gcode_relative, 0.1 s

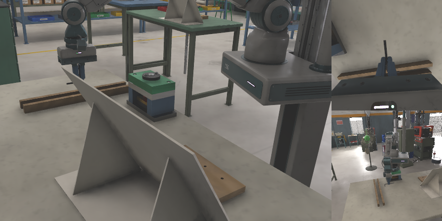R 715 8 920, -1 0 -100, 96 27 -1, 5. Base. Camera 704 1087 1294, -23 -89 -40, -97 24 3

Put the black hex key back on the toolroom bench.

G91 G1 X2.2 Y-0.6 Z-16.2 A0.4 B-0.1 C6.9 S0.3
